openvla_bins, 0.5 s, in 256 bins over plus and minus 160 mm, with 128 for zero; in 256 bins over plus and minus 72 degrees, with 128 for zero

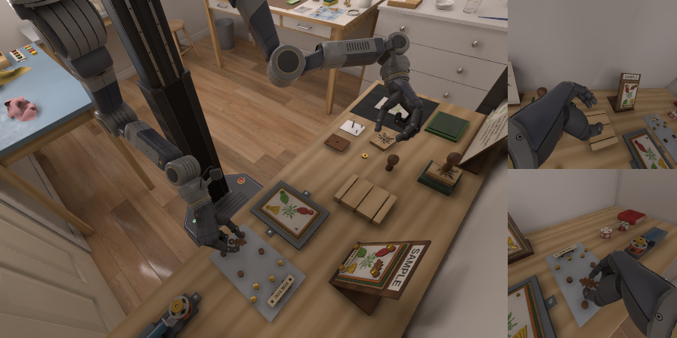R -47 195 674, 68 52 52, -14 79 -60, 12, tips 16 27 124, 16 65 125, 6 44 67, -10 41 60, -22 40 55. L 353 -98 653, -48 86 15, -72 -49 50, 40, tips 15 -20 124, 24 -74 126, 7 -75 126, -10 -40 66, -22 -39 60. Base. Camera 1484, -11 -62 -77

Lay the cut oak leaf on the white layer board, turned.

179 110 133 123 98 82 0 128 128 128 128 128 128 128 128 128 128 128 128 128 128 128 128 128 128 128 128 128 106 128 128 128 128 128 128 128 128 128 128 128 128 128 128 128 128 128 128
